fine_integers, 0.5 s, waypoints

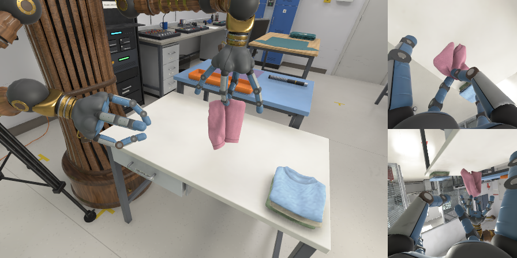R 685 -245 897, 70 62 -36, -18 64 75, 21, tips 0 -20 178, 146 0 157, 0 21 179, -146 0 157. L 809 27 934, 0 0 -100, -9 100 0, 0, tips 0 8 177, 115 0 177, -5 -11 178, -115 0 177. Base. Camera 1063 -553 1231, -45 69 -57, 81 58 6
68480,-24527,89739,2135,20912,10632,2134,0,-2039,17846,14579,5,15745,8,2055,17851,-14611,-22,15745,80904,2721,93433,-1386,31354,34,0,0,812,17723,11534,15,17712,-483,-1148,17831,-11550,2,17720,0,0,0

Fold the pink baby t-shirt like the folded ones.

68463,-24498,89869,2133,20913,10633,2180,0,-2036,17849,14564,5,15767,8,2047,17854,-14670,-22,15671,80913,2714,93600,-1394,31348,30,0,0,-1394,16141,11497,15,17728,-44,2351,15153,-11634,2,17691,-3,-2,1
